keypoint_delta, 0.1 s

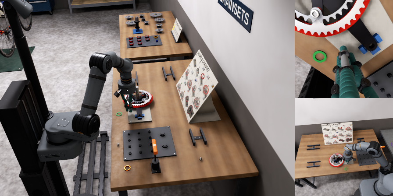R -161 1020 1371, 0 100 1, 100 0 10, 12. Base. Camera 1070, -3 57 82, 100 5 0

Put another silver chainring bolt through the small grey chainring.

R515475518506500498496500503
